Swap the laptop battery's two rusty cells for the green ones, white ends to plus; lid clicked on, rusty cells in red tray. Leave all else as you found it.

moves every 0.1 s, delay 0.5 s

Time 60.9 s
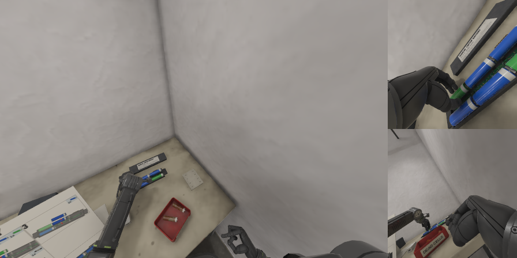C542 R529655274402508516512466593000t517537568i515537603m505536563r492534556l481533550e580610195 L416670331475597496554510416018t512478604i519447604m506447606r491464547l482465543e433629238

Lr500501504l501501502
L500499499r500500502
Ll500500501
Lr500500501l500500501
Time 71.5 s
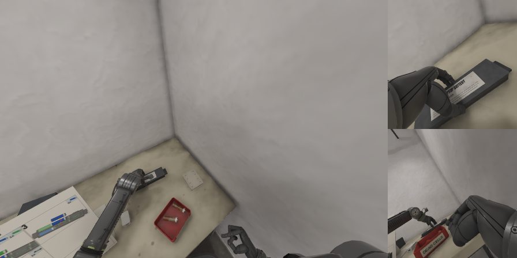C542 R529655274402508516512466593000t517537568i515537603m505536563r492534556l481533550e580610195 L433669336514599508550500414052t513492604i520428605m505428605r492464547l482465543e423627237

L500503500
L500504500
L500504499
hold
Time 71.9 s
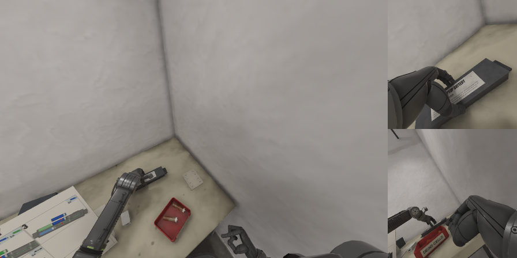C542 R529655274402508516512466593000t517537568i515537603m505536563r492534556l481533550e580610195 L433669336514599508550500414052t513492604i520428605m505428605r492464547l482465543e423627238

hold
L500501499
hold
hold
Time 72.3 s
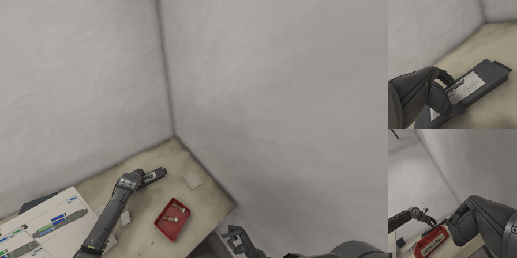C542 R529655274402508516512466593000t517537568i515537603m505536563r492534556l481533550e580610195 L433670336514599508550500414052t513492604i520428605m505428605r492464547l482465543e423627238

L500502499t501483498i499508500m500508499
Lt500499500i500501500m500501500
Lt500501500i500499500m500499500
L500500499t500502500i500499500m500499500
L500492499t500502500i500498500m500498500
L499482498501500501500t500502500i500498500m500497500
L495469493507500503500t500509500i500492500m500491500r500500502l500500501
L490461486513499507500t500512500i500490500m500487500r500501503l501502503e487498474
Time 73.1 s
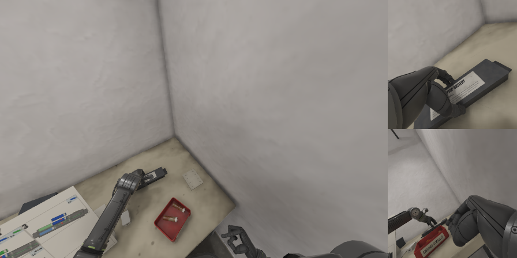C542 R529655274402508516512466593000t517537568i515537603m505536563r492534556l481533550e580610195 L433670336513599508550500414054t513493604i520426605m505427605r492464547l482465543e423627238

L483457478521498511500i500492500m500490500r500502504l500502504
L479458473525498514500m500497500r500501505l500501502
L480465475523498513500l500500501
L486474480518499510500t500499500m500502500r500500503l500500501
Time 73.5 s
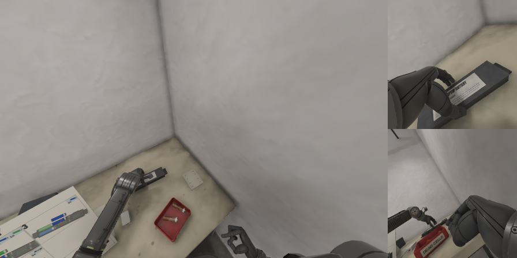C542 R529655274402508516512466593000t517537568i515537603m505536563r492534556l481533550e580610195 L433667336513599509550501414059t513496604i520424605m505424605r492464547l482465543e423627238

L492485489511499506500
Lr500500502l500500501
Ll500500501
Ll500500501
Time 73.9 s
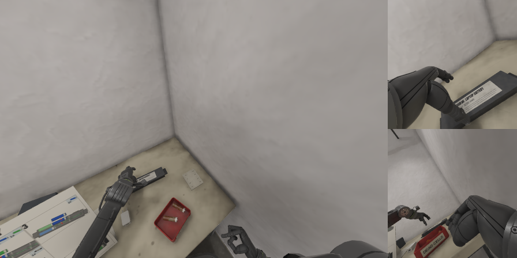C542 R529655274402508516512466593000t517537568i515537603m505536563r492534556l481533550e580610196 L426651329499594535550531419080t513508604i520415605m505414605r492466553l482467546e418626222

Ll501500502
Ri499505502
Rt500501506i499511503m500500503
Rt499494524i498523505m499503517r500499511l501498505 Ll500500501
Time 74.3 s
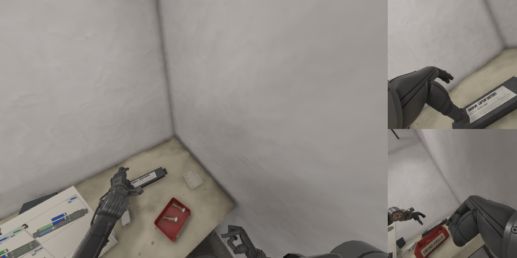C542 R529655274402508516512466593000t517537568i515537603m505536563r492534556l481533550e580610196 L424648326494590543549541423079t513506604i520415605m505415605r492466555l482467548e419625216

Rt496473535i501539502m498521535r499511534l500500522
Rt496458530i502539500m498541538r498536545l498521539
Rt497458514i501531496m499549525r498557534l494546534
Rt499476502i503518496r499544515l494551516
Rt499489497m500518500r500525501l498534500
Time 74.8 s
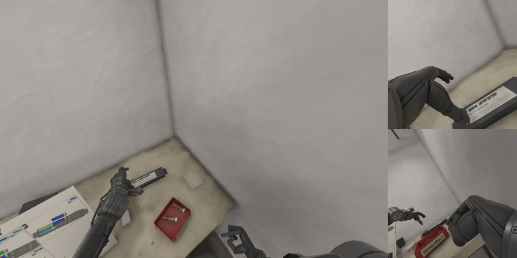C542 R529655274402508516512466593000t517537569i515541605m505536563r492534556l481533550e580610195 L424648326493590544549541423079t513506604i520415605m505415605r492466555l483467549e419625216

Rt500496499m500507500r500509498l500518494
Rm500503500r500505499
hold
hold
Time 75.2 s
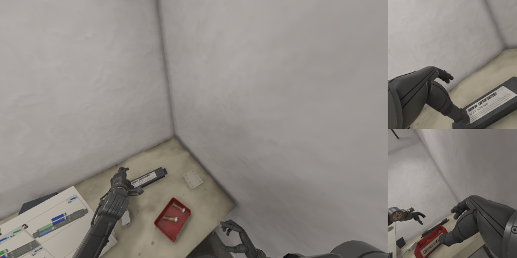C542 R529655274402508516512466593062t513501606i515579607m503571605r490563602l479549588e580610195 L424648326493590543549541423079t513506604i520415605m505415605r492466555l482467550e419625216

hold
hold
hold
hold
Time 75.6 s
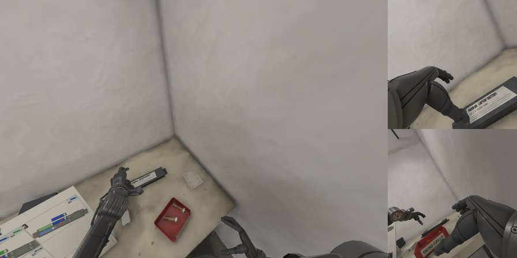C542 R529655274402508516512466593081t513490603i517587605m503590605r490589602l477586587e580610195 L424648326493590543549541423079t513506604i520415605m505415605r492466555l482467550e419625216

hold
hold
hold
hold
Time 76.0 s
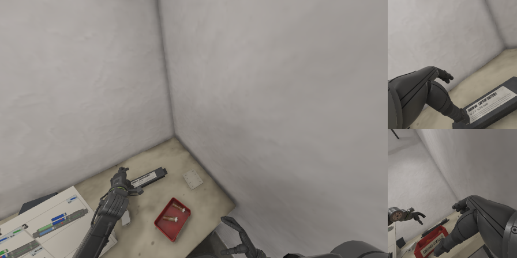C542 R529655274402508516512466593081t513490603i518587605m503590605r490590602l477587586e580610195 L424648326493590543549541423079t513506604i520415605m505415605r492466555l482467550e419625216

hold
hold
hold
hold
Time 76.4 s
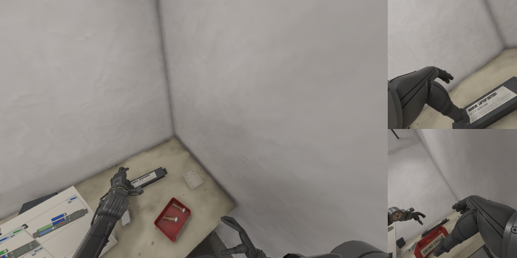C542 R529655274402508516512466593081t513490603i518587605m503590605r490590602l477587586e580610195 L424648326493590544549541423079t513506604i520415605m505415605r492466555l482467550e419625216

done
